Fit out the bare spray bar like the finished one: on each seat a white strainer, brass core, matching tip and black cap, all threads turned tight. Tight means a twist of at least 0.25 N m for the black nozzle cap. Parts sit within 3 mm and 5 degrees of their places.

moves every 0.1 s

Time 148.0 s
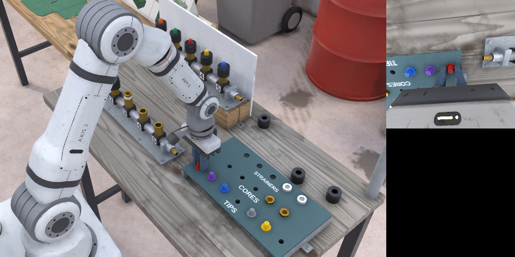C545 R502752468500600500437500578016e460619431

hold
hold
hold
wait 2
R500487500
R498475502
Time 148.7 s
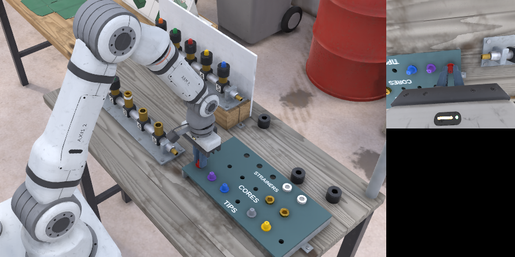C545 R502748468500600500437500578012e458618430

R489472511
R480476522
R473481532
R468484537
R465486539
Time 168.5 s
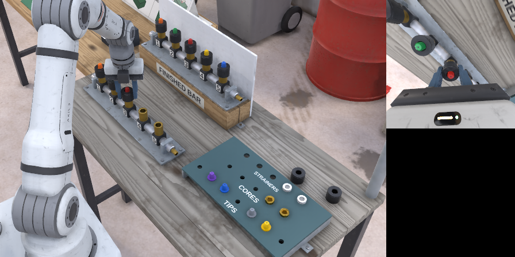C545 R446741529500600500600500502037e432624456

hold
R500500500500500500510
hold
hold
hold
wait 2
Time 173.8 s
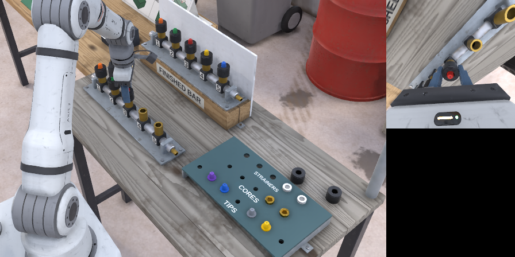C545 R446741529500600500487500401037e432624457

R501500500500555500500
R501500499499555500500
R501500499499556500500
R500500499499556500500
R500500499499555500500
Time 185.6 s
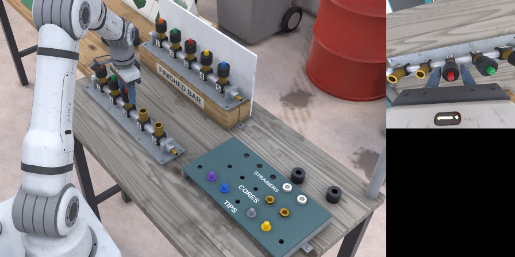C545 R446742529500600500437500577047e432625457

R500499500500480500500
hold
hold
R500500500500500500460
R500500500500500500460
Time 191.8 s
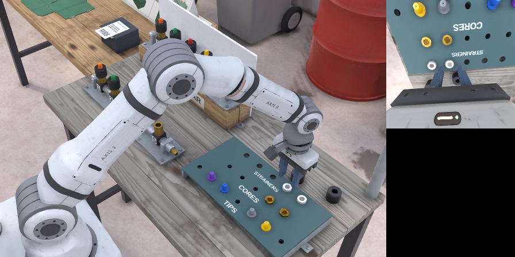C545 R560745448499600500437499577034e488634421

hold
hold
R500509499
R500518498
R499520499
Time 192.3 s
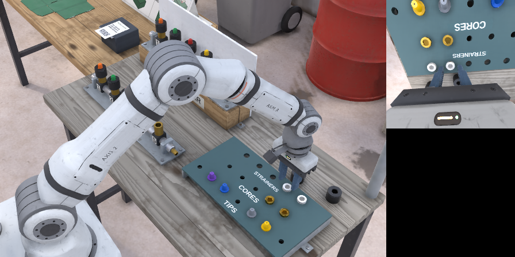C545 R560749448500600500437500577034e489636422

R500515500
R499508500
hold
hold
R500500500500500500466
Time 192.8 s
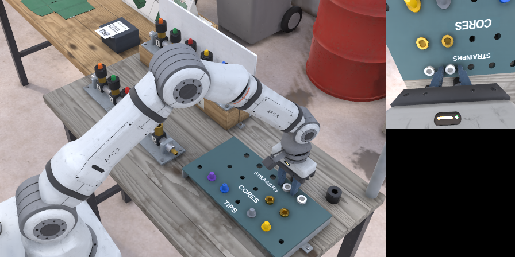C545 R560753448500600500437500577034e490638422

hold
hold
hold
hold
hold
R500490500
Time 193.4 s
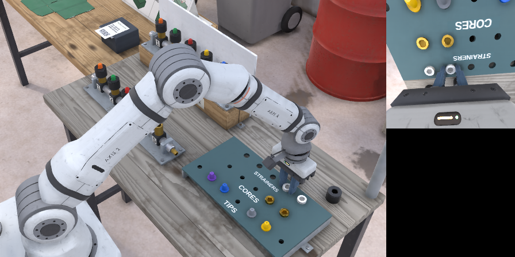C545 R560753448500600500437500577023e490638422

R499479500
R498473501
R494474503
R482478512
R468483521
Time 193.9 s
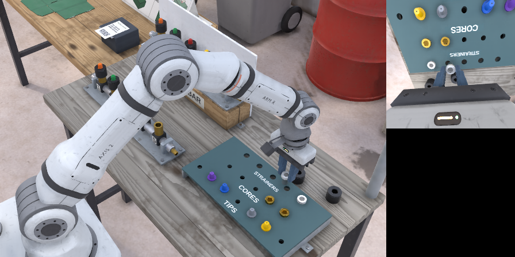C545 R556741450500600500437500577023e484631421

R460487527
R457491529
R455493529
R455493529
R455492529
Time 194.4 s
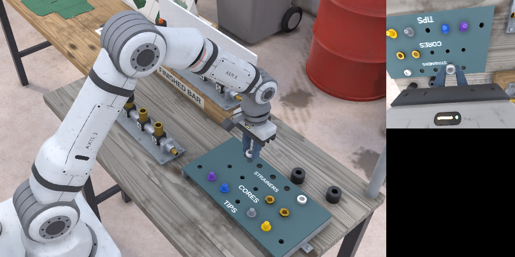C545 R533736465500600500437501577023e469622426

R456492529
R456492529
R456492529
R456493529
R456493529
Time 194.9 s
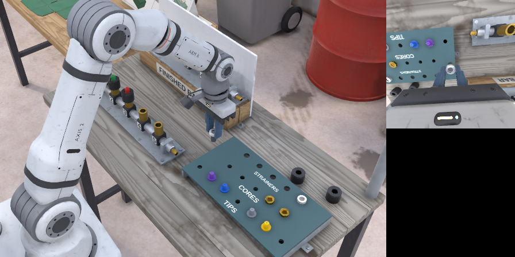C545 R509732481500600500437500577023e455616430

R456493529
R456492529
R456492529
R456493529
R456493529
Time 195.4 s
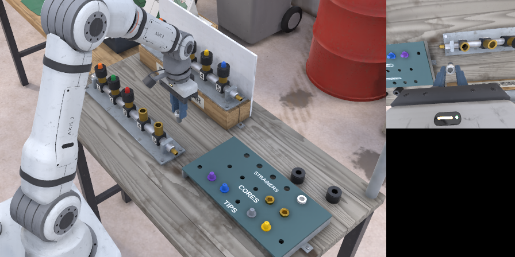C545 R485728497500600500437500577023e444614434

R456493530
R456493529
R458495528
R467501522
R477505516
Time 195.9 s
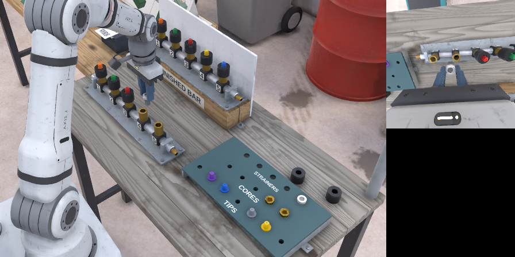C545 R462726512500600500437500577023e435614439

R488504508
hold
hold
hold
hold
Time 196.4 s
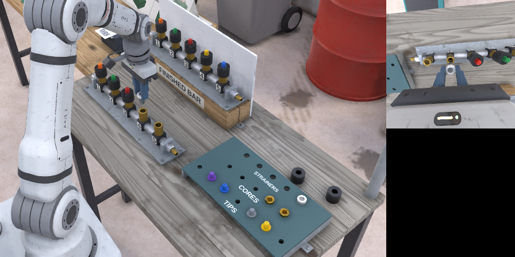C545 R459727514500600500437500577023e435615440

hold
R500509500
R499517499
R499519500
R500517500
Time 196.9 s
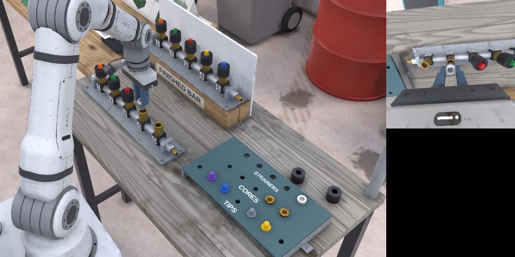C545 R459733514500600500437500577023e435617443

R500516499
R500515500
R500514500
R500513500
R500508500
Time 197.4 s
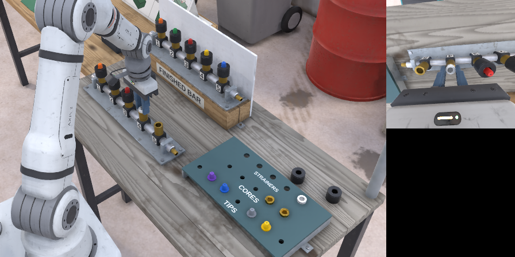C545 R459741513500600500437500577023e437619448

hold
hold
R500501500500500500511
R500500500
hold
hold
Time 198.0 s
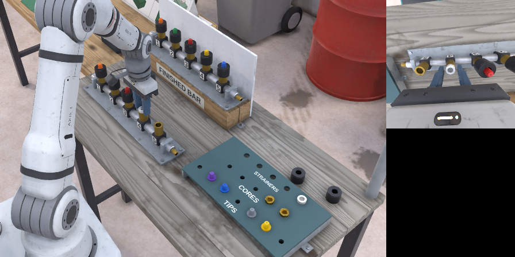C545 R459741513500600500437500577034e437619448

hold
hold
hold
R501490499
R505481496
R516483485
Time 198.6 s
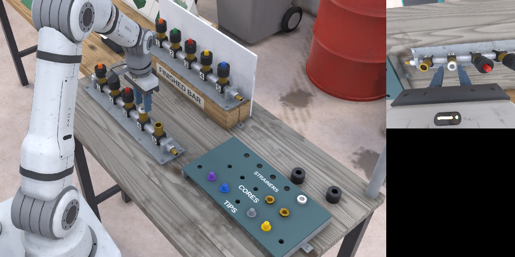C545 R461736512500600500437500577034e437618445

R527491475
R535496469
R539500466
R540501465
R540502465
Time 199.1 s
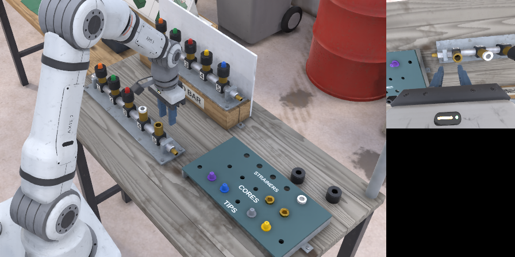C545 R481735495499600501437499577034e443615436

R539502465
R539502466
R540501466
R540502465
R539502465
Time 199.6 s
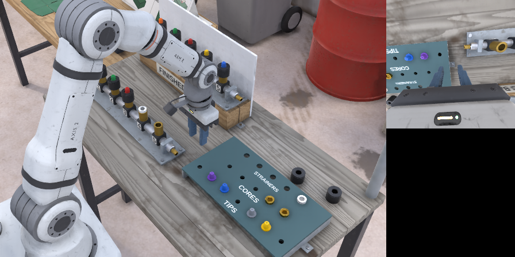C545 R502736476499600500437499577034e452614428

R539502466
R540501466
R540502466
R540502465
R540502466
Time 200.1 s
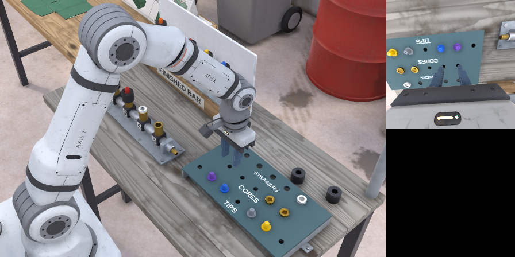C545 R524737457499600500437499577034e462617422

R539503466
R539504466
R539508466
R536512468
R526516477
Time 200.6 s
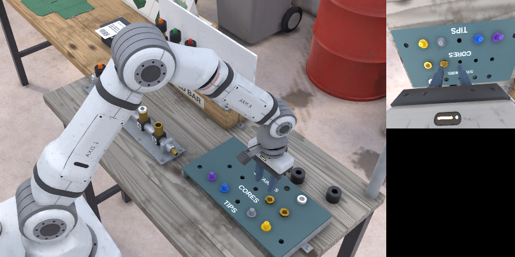C545 R545741439499600500437499577034e475623416

R515518487
R506512495
hold
hold
hold
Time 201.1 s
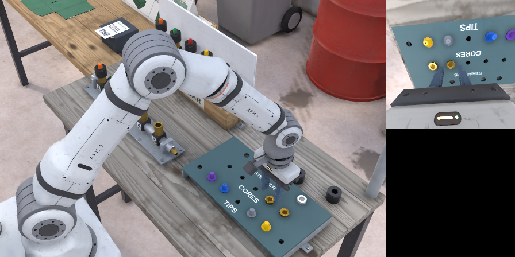C545 R547745437500600500437500577034e480626415

R500509500
R500517500
R500518500
R500514500
R500508500
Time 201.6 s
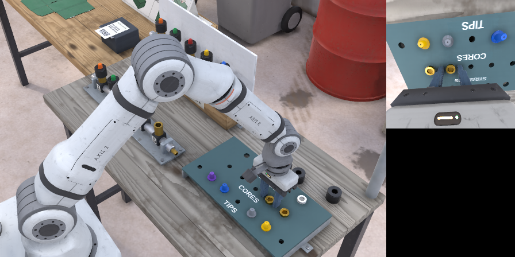C545 R547753437500600500437500577034e483629416

R500502500
hold
R500499500500500500466
R500500500
hold
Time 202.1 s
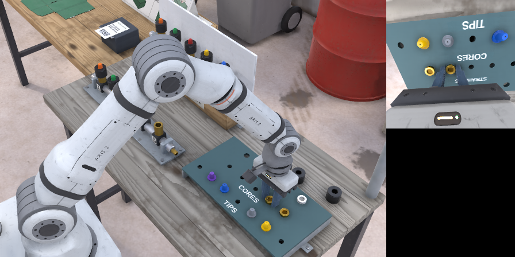C545 R547753437500600500437500577024e483629417

hold
hold
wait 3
R498490501
R495480505
R483478514
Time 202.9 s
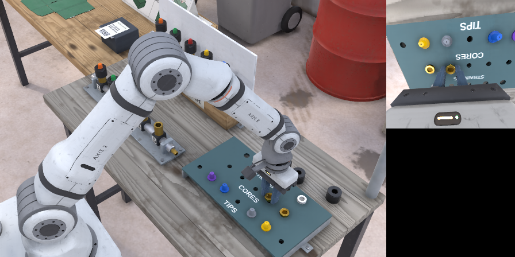C545 R546749438500600500437500577023e481627416

R472483524
R465487531
R462489533
R461490534
R461490534
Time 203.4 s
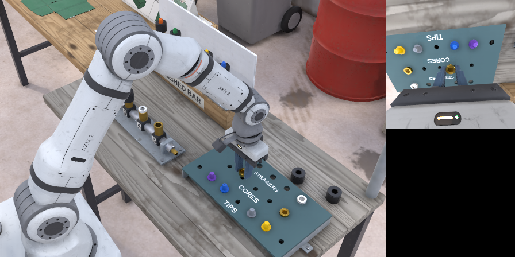C545 R528742454500600500437501577023e467619422

R461490533
R461490533
R461491533
R461491534
R462490534
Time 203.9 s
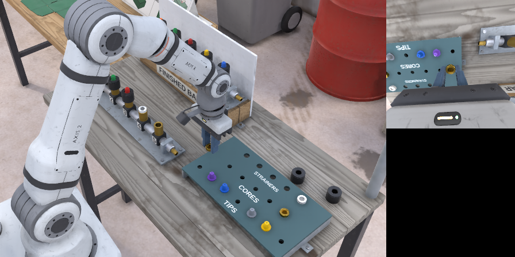C545 R506737472500600500437500577023e454615427

R462490534
R462491534
R461491534
R461490534
R462490534
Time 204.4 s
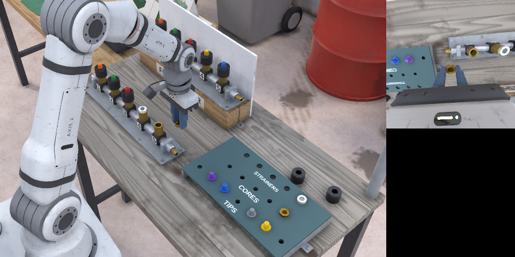C545 R485731491500600500437500577023e444613432

R462491533
R462491534
R462491534
R463494532
R471499525
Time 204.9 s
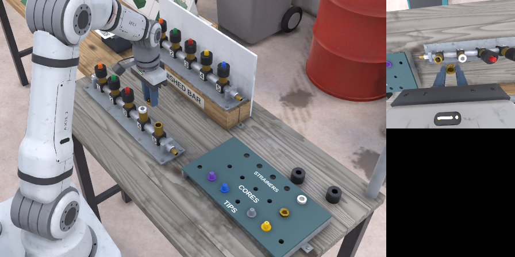C545 R464727509500600500437500577023e436614438

R480504518
R490504509
hold
hold
hold
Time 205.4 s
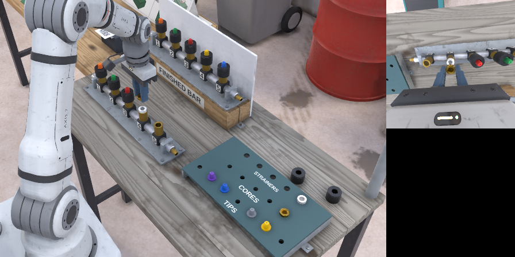C545 R459728513500600500437500577023e435615441

hold
hold
R500509500
R500518500
R500521500
R499518500
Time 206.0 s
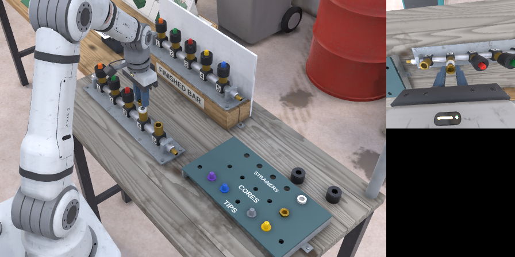C545 R459734514500600500437500577023e436617444

R499514499
R500510500
R500506500
R500502500
hold
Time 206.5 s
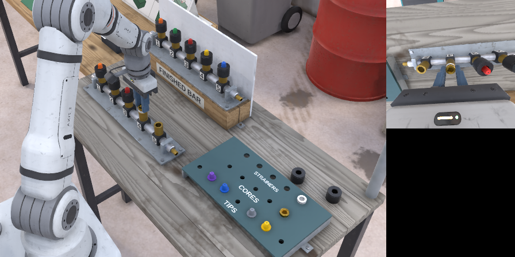C545 R459739513500600500437500577023e436619447

hold
R500501500500500500511
R500500500
hold
hold
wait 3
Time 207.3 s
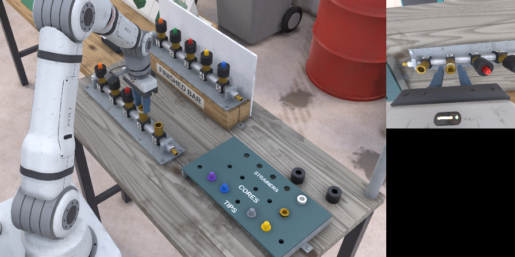C545 R459739513500600500437500577034e436619446

R502489498
R505481493500500500490
R516483481
R527492469
R534498461
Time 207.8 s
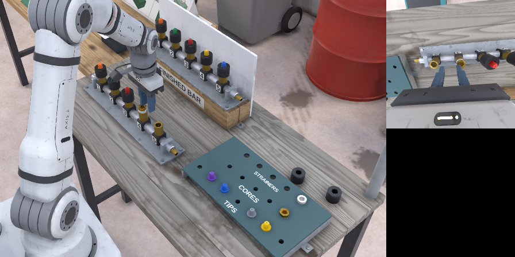C545 R465733506500600501437499577025e438615439

R536502458
R536503457
R536503457
R536503457
R537504457
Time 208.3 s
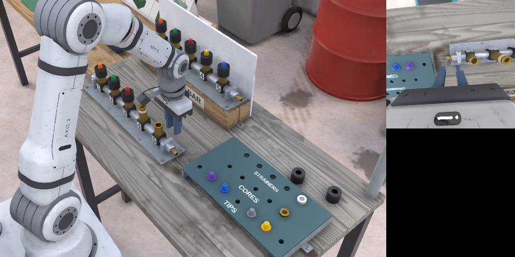C545 R485734483499600501437499577024e444612428

R537504457
R537503457
R537503458
R537503458
R537503457
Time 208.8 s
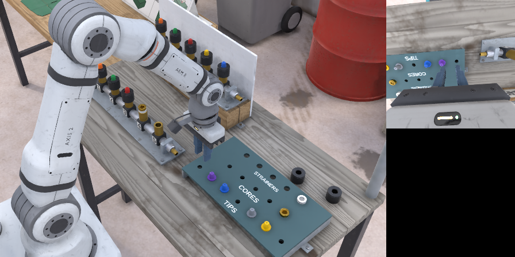C545 R505736460499600501437499577024e452612420

R537503457
R537504458
R538504458
R538503457
R537503457
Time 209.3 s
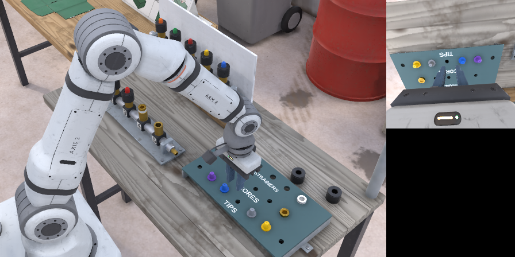C545 R525738436499600500437499577024e462615412

R537504458
R536506459
R529509467
R520511478
R510508489
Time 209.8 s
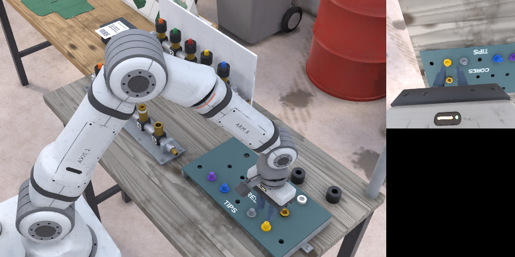C545 R542742417499600500437499577024e474620406

hold
hold
hold
hold
hold
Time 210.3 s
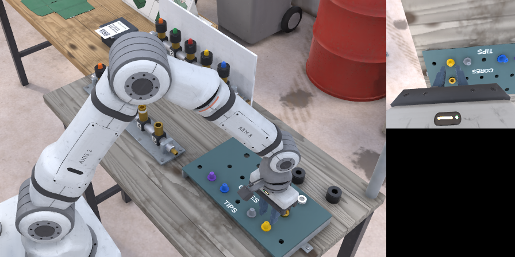C545 R542742417500600500437500577024e475621405

R500507500
R501514500
R501517500
R500516500
R499514500
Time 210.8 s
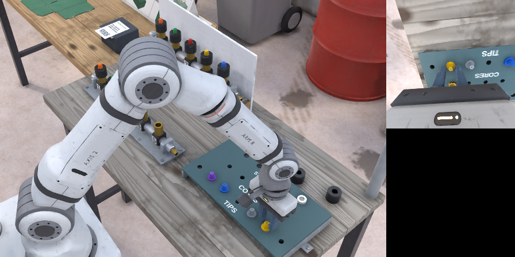C545 R543750417500600500437500577024e479623406

R500511500
R500506500
hold
hold
R500499500500500500476
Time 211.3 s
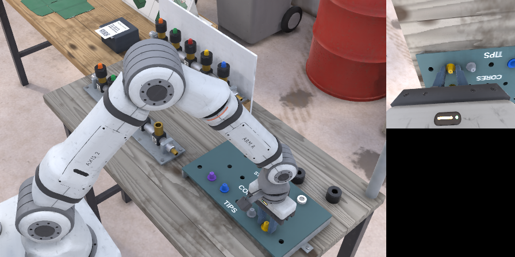C545 R543752417500600500437500577024e480625406

hold
hold
hold
hold
hold
R500488500
